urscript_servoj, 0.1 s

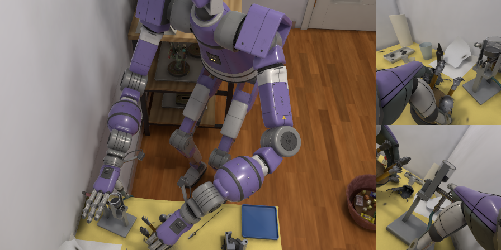R joints 56 12 -34 82 0 -32 27, 651 -28 722, 46 18 -87, 84 23 49, 96, tips 47 -31 111, 26 149 90, 4 153 102, -18 145 97. L joints 72 37 -44 76 63 -46 25, 635 162 740, -3 -47 -88, -100 5 0, 70, tips 15 -3 124, 20 -87 125, 4 -88 125, -13 -94 122. Torso joints 347. Base. Camera 1001 507 1827, -54 -35 -76, -54 84 0
servoj([0.9714, 0.2031, -0.5858, 1.4328, -0.0009, -0.5661, 0.4699]) # right
rq_move(0) # right
set_thumb([0.047, -0.031, 0.111]) # right
set_index([0.026, 0.149, 0.090]) # right
set_middle([0.004, 0.153, 0.102]) # right
set_ring([-0.018, 0.145, 0.097]) # right
servoj([1.2593, 0.6466, -0.7650, 1.3309, 1.0955, -0.8011, 0.4398]) # left
rq_move(70) # left
set_thumb([0.015, -0.003, 0.124]) # left
set_index([0.020, -0.087, 0.125]) # left
set_middle([0.004, -0.088, 0.125]) # left
set_ring([-0.013, -0.094, 0.122]) # left
set_torso([0.347])
set_base([0.000, 0.000, 0.0000])

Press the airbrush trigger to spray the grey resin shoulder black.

servoj([0.9724, 0.1902, -0.5973, 1.3840, -0.0165, -0.5674, 0.4622]) # right
set_index([0.027, 0.143, 0.097]) # right
set_ring([-0.018, 0.144, 0.098]) # right
servoj([1.2680, 0.6426, -0.7663, 1.3204, 1.0978, -0.8060, 0.4345]) # left
rq_move(110) # left
set_thumb([0.017, -0.040, 0.120]) # left
set_index([0.020, -0.067, 0.124]) # left
set_middle([0.004, -0.074, 0.123]) # left
set_ring([-0.012, -0.087, 0.122]) # left
set_base([0.000, 0.000, 0.0004])
